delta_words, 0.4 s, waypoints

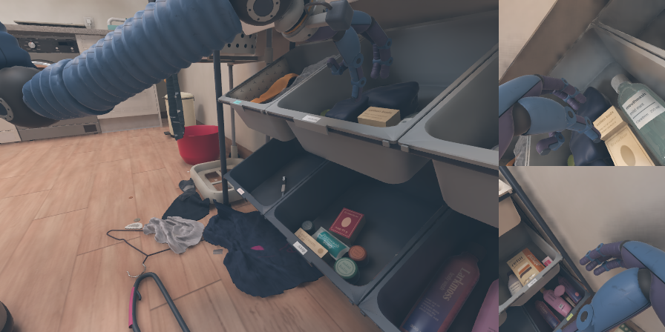R 16 -27 -71, 43 37 82, 86 10 -50, 116, tips 15 -27 139, 23 111 142, 6 111 142, -11 111 137. L 188 31 412, 44 85 28, -74 53 -42, 52, tips 15 -33 144, 23 -101 143, 6 -99 142, -9 -23 72. Camera 537, -1 38 93, 100 2 0

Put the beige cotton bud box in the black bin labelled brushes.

R right 0 tipaway 0 L right 37 down 59 away 14 tipnear 1 cw 1 tipleft 3 close 1t500500500i501502500m500500500r500500500
